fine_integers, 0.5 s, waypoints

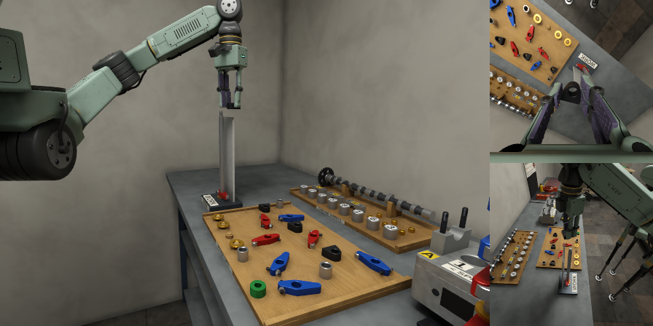R 703 -31 348, 0 -1 -100, -13 99 -1, 31. Base. Camera 138 -583 327, 73 65 -21, 66 -75 0
70286,-3149,34831,2098,-31336,96,3130,0,0,0

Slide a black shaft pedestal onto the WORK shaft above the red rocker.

71825,3176,34487,-2684,-31312,63,2728,4,1,0
